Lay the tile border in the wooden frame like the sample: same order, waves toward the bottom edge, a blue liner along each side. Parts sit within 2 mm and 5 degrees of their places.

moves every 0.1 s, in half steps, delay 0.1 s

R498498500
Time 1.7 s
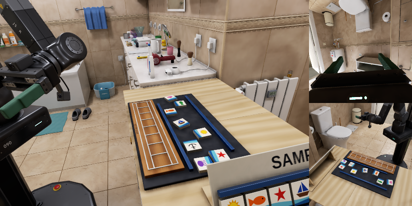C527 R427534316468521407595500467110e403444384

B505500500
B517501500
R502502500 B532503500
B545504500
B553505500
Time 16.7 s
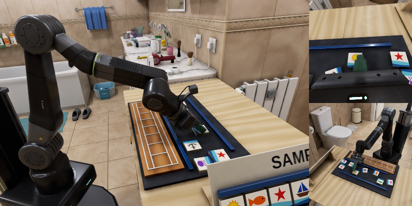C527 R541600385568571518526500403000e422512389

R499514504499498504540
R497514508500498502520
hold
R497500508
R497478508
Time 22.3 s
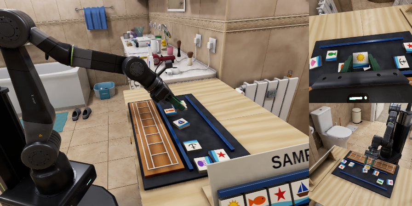C527 R522586410568572512518499402047e398507393

R412500573
R414510573500498500500
R413520575500496500500
R418526572
R423528566
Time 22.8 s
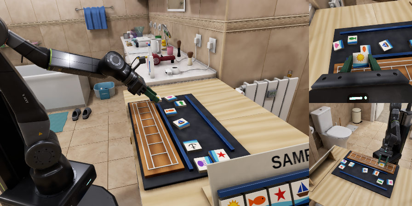C527 R501586428569571513519499402047e384507386

R439532552502498502500
R457532539
R477522521
hold
hold
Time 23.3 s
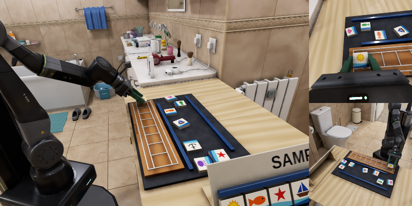C527 R484594443568572514521500402047e384507384

hold
hold
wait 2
R502500498
hold
hold
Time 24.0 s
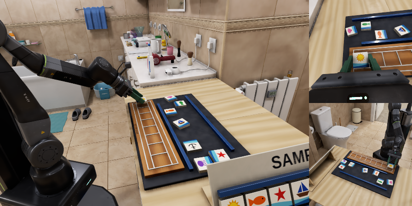C527 R484594443568572514521500402047e384507385

hold
R502510500
R504520501500498500500
R504522501
R500516500
R500510498
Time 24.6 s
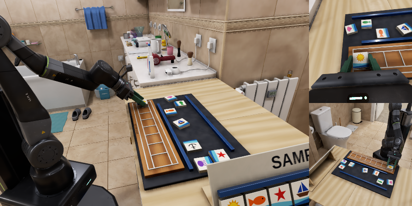C527 R485598443568572515522500402047e386507387

R500504498
hold
hold
R500502498500500500510
R500502498500500500509
hold
